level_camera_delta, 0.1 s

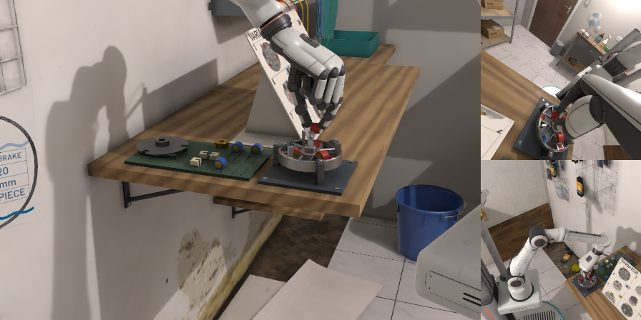R 151 363 1129, 0 100 0, 92 0 -38, 4, tips 21 48 176, 23 82 178, 10 64 89, -15 60 79, -31 60 72. Base. Camera 473, 0 37 93, 100 1 0

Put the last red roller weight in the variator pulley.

R500504500500500500496t501511497i501489497m500500500r500500500l501500500
